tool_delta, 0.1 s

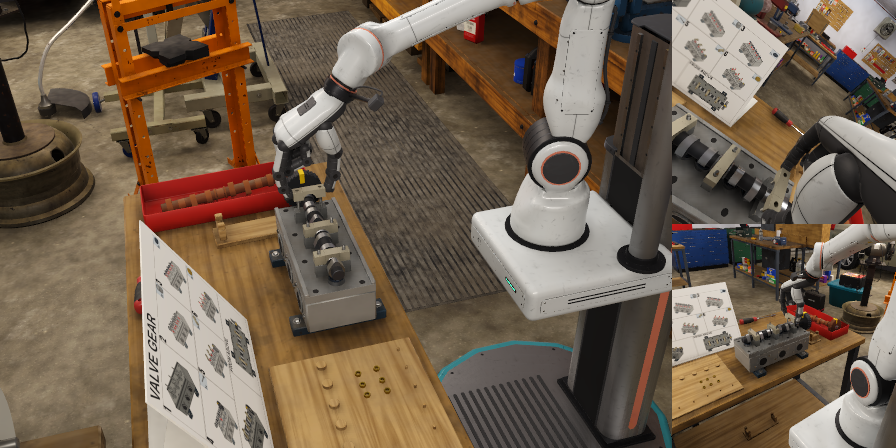R -96 778 1283, 0 100 0, -97 0 -25, 39, tips 21 25 177, 22 106 178, 9 64 89, -14 60 79, -31 59 72. Base. Camera 958, -3 56 83, 100 5 0

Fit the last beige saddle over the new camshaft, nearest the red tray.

R500500506500500500485t501516497i502484497m500500500r500500500l501500501 B500500500
